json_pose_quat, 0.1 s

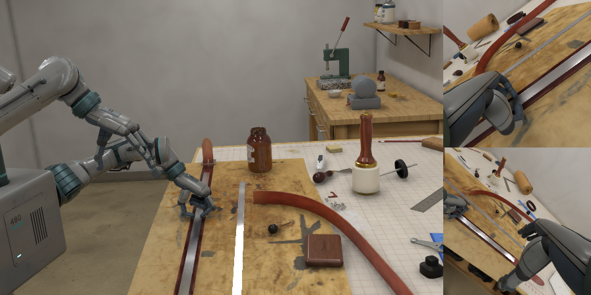R 432 0 264, 0 0 -100, 93 36 0, 93, tips 15 -10 122, 21 103 119, 4 105 123, -13 105 119, -28 101 98. L 459 278 3, 1 -15 -99, -97 -23 3, 1, tips 18 -32 104, 19 -62 105, 7 -33 71, -8 -29 65, -17 -31 57. Camera 996 -878 581, -35 89 -28, 94 34 -8
{"right": {"position": [0.432, 0.000, 0.264], "rotation": [0.000, -0.565, -0.825, 0.000], "gripper": 0.093, "thumb": [0.015, -0.010, 0.122], "index": [0.021, 0.103, 0.119], "middle": [0.004, 0.105, 0.123], "ring": [-0.013, 0.105, 0.119], "little": [-0.028, 0.101, 0.098]}, "left": {"position": [0.459, 0.278, 0.003], "rotation": [0.058, 0.781, -0.619, 0.051], "gripper": 0.001, "thumb": [0.018, -0.032, 0.104], "index": [0.019, -0.062, 0.105], "middle": [0.007, -0.033, 0.071], "ring": [-0.008, -0.029, 0.065], "little": [-0.017, -0.031, 0.057]}}

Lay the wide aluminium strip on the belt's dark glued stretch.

{"right": {"position": [0.433, 0.000, 0.264]}, "left": {"position": [0.459, 0.278, 0.002], "rotation": [0.059, 0.781, -0.619, 0.050], "gripper": 0.008, "thumb": [0.018, -0.027, 0.105], "index": [0.019, -0.067, 0.105], "ring": [-0.008, -0.030, 0.065], "little": [-0.017, -0.031, 0.058]}}
